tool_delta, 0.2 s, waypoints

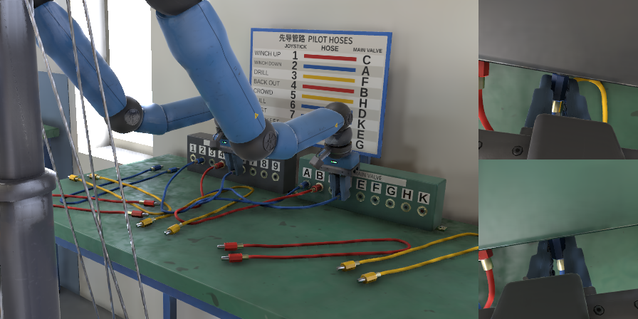R 282 438 1359, 15 97 20, 79 1 -61, 16. L 0 439 1583, 19 95 23, 79 0 -62, 16. Base. Camera 495, 1 25 97, 100 -2 0

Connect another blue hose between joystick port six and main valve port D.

R508500501500500500484 L508501502500500500484 B500500500
